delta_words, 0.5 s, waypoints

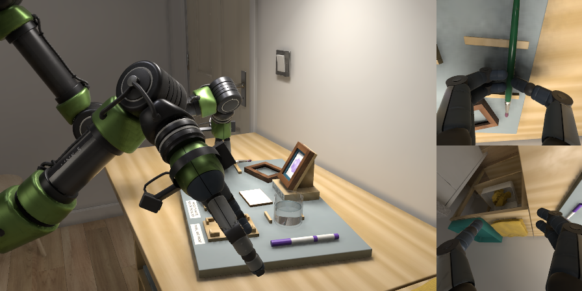R 29 288 476, 49 87 -5, -14 14 98, 92, tips 0 -55 145, 12 54 146, -12 54 146. L 1 430 1161, -1 100 0, -16 0 99, 5, tips 0 11 128, 12 -11 130, -12 -11 130. Base. Camera 1310, -1 30 95, 100 2 0

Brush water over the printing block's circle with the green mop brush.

R right 1 away 1 tipaway 0 open 1t500500500i500500500m500501500 L down 6 tipaway 0 close 5t500498500i500503499m500502499 B500500500
